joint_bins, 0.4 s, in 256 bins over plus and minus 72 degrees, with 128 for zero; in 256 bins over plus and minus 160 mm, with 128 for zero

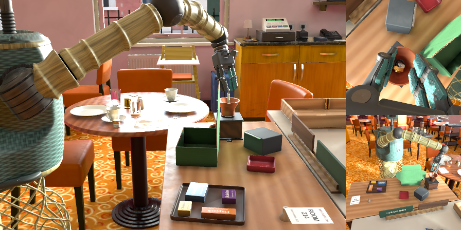R joints 120 3 47 65 -62 -89 -44, 896 -23 1027, 0 -43 -90, -100 1 -1, 35. Torso joints 580. Base. Camera 18 -1481 1408, 37 88 -29, 92 -39 -2

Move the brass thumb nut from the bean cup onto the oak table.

125 128 128 129 126 130 130 79 128 128 128 128
